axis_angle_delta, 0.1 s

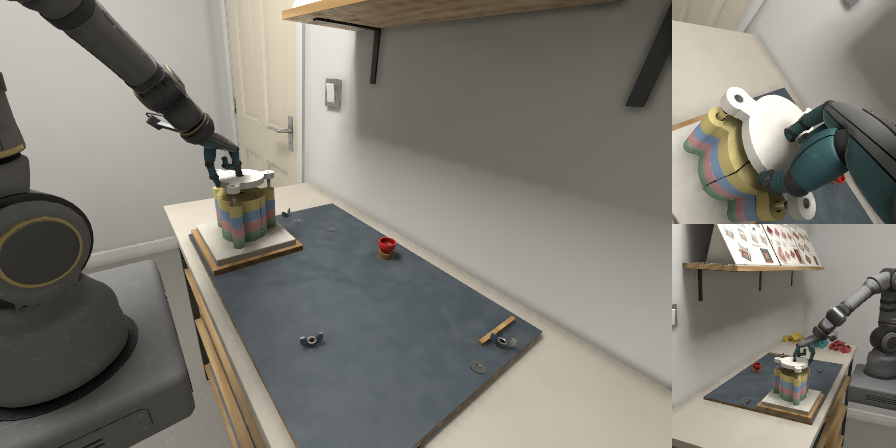R 345 282 188, 3 0 -100, 96 29 3, 23, tips 13 18 104, 13 68 105, 6 38 52. Base. Camera 169 -379 409, 53 72 -45, 82 -57 5

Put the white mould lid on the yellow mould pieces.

position: -0.1 0.0 -0.2; rotation: 0.26 -0.93 0.24 0.2; gripper: 0.7; thumb: 0.2 2.1 -0.6; index: 0.2 -2.4 -0.5; middle: 0.0 0.0 0.0
base: 0.0 0.0 0.0
